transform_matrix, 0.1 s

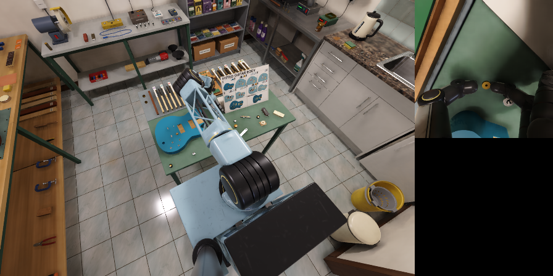R 808 -281 4, -5 -2 -100, -89 -46 5, 23, tips 0 -24 157, 30 122 160, 0 23 160, -30 124 157. Camera -2 172 1118, 43 -23 -87, -48 -88 0
matrix: 0.457 -0.889 -0.046 0.808 -0.890 -0.456 -0.023 -0.281 0.000 0.051 -0.999 0.004; gripper: 0.023; thumb: 0.000 -0.024 0.157; index: 0.030 0.122 0.160; middle: 0.000 0.023 0.160; ring: -0.030 0.124 0.157

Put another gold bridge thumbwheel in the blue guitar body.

matrix: 0.457 -0.888 -0.048 0.808 -0.890 -0.456 -0.024 -0.281 0.000 0.054 -0.999 0.004; thumb: 0.000 -0.023 0.158; index: 0.030 0.125 0.156; middle: 0.000 0.021 0.160; ring: -0.030 0.125 0.158
